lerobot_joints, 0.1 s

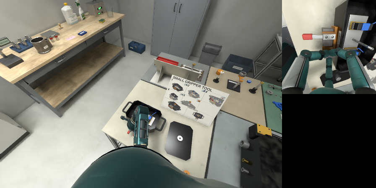R joints 15 9 91 28 -111 60, 435 -58 98, 17 -15 -97, 34 -92 20, 8, tips 0 -6 144, 7 4 145, -20 11 151. Torso joints 825. Base. Head -12 52. Camera 104 -16 913, 60 -13 -79, -21 -98 0
{"j1.pos": 14.6, "j2.pos": 8.8, "j3.pos": 90.9, "j4.pos": 27.8, "j5.pos": -110.5, "j6.pos": 59.5, "grip.pos": 5, "thumb_x.pos": 0.0, "thumb_y.pos": -6.3, "thumb_z.pos": 144.2, "index_x.pos": 6.5, "index_y.pos": 3.8, "index_z.pos": 145.4, "middle_x.pos": -19.6, "middle_y.pos": 11.3, "middle_z.pos": 151.5, "t1.pos": 825.2, "forward.pos": 0.0, "left.pos": 0.0, "turn_left.pos": 0.0, "pan.pos": -12.0, "tilt.pos": 52.0}

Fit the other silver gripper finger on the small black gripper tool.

{"j1.pos": 14.6, "j2.pos": 9.0, "j3.pos": 90.5, "j4.pos": 27.7, "j5.pos": -110.7, "j6.pos": 59.4, "grip.pos": 8, "thumb_x.pos": 0.0, "thumb_y.pos": 4.5, "thumb_z.pos": 137.1, "index_x.pos": -13.9, "index_y.pos": -8.5, "index_z.pos": 127.1, "middle_x.pos": 17.9, "middle_y.pos": -10.0, "middle_z.pos": 122.3, "t1.pos": 825.2, "forward.pos": 0.1, "left.pos": 0.0, "turn_left.pos": 0.0, "pan.pos": -12.2, "tilt.pos": 52.1}
